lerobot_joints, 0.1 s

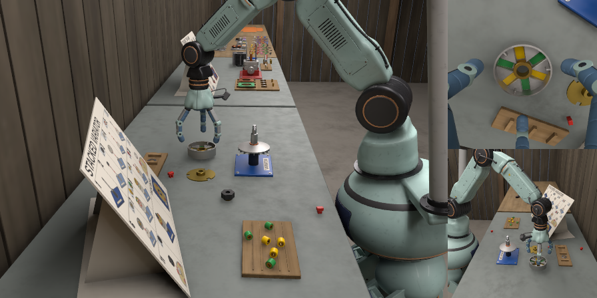R joints 25 24 98 6 49 -115, 439 -214 72, 0 0 -100, 6 100 0, 104, tips 0 -60 147, 52 30 147, -52 30 147. Torso joints 192. Base. Camera 306 1012 512, 5 -93 -37, -100 -5 0
{"j1.pos": 25.2, "j2.pos": 24.4, "j3.pos": 97.8, "j4.pos": 5.7, "j5.pos": 48.6, "j6.pos": -115.4, "grip.pos": 73, "thumb_x.pos": 0.0, "thumb_y.pos": -60.1, "thumb_z.pos": 146.6, "index_x.pos": 51.9, "index_y.pos": 30.1, "index_z.pos": 147.0, "middle_x.pos": -51.9, "middle_y.pos": 30.0, "middle_z.pos": 147.0, "t1.pos": 192.0, "forward.pos": 0.0, "left.pos": 0.0, "turn_left.pos": 0.0}

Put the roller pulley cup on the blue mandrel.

{"j1.pos": 25.7, "j2.pos": 25.4, "j3.pos": 98.9, "j4.pos": 6.7, "j5.pos": 46.4, "j6.pos": -115.7, "grip.pos": 74, "thumb_x.pos": 0.0, "thumb_y.pos": -60.2, "thumb_z.pos": 146.6, "index_x.pos": 52.2, "index_y.pos": 30.4, "index_z.pos": 147.0, "middle_x.pos": -52.3, "middle_y.pos": 30.3, "middle_z.pos": 147.0, "t1.pos": 192.0, "forward.pos": 0.0, "left.pos": 0.0, "turn_left.pos": 0.0}
